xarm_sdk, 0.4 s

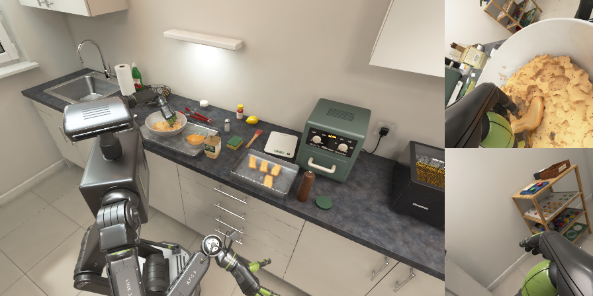R 486 -420 110, 90 -4 -43, -4 -100 0, 96, tips 15 -12 123, 21 106 124, 4 106 126, -13 107 121, -27 101 104. L 205 654 27, 22 6 -97, -31 95 -1, 8, tips 15 -30 124, 15 -63 126, 6 -43 70, -10 -41 62, -22 -39 57. Base. Camera 255 -701 911, 16 76 -63, 98 -21 1
right.set_servo_cartesian([486.1, -419.9, 110.3, -179.8, -64.6, -2.7])
right.set_gripper_position(850)
right.move_thumb(15.3, -12.4, 123.0)
right.move_index(20.9, 106.2, 124.0)
right.move_middle(3.9, 106.3, 125.5)
right.move_ring(-12.6, 106.7, 121.5)
right.move_little(-27.3, 101.2, 103.9)
left.set_servo_cartesian([204.7, 653.6, 26.9, -179.3, 13.3, -161.9])
left.set_gripper_position(72)
left.move_thumb(15.3, -29.8, 124.0)
left.move_index(15.3, -62.6, 125.9)
left.move_middle(6.3, -43.3, 70.1)
left.move_ring(-9.7, -41.0, 62.4)
left.move_little(-21.7, -39.2, 56.9)
base.move(0.0, 0.0, 0.0)

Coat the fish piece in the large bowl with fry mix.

right.set_servo_cartesian([486.2, -418.6, 110.9, -179.8, -64.6, -2.7])
right.move_thumb(15.1, -13.0, 123.2)
right.move_index(20.9, 106.4, 124.1)
right.move_middle(3.8, 106.5, 125.5)
right.move_ring(-12.5, 105.8, 121.5)
right.move_little(-28.2, 104.3, 102.0)
left.set_servo_cartesian([205.5, 655.8, 47.5, -179.5, 10.9, -162.0])
left.set_gripper_position(0)
left.move_thumb(15.3, -32.7, 123.3)
left.move_index(16.1, -57.3, 125.2)
left.move_middle(6.2, -43.2, 69.9)
left.move_ring(-9.7, -41.1, 62.3)
left.move_little(-21.5, -39.2, 56.8)
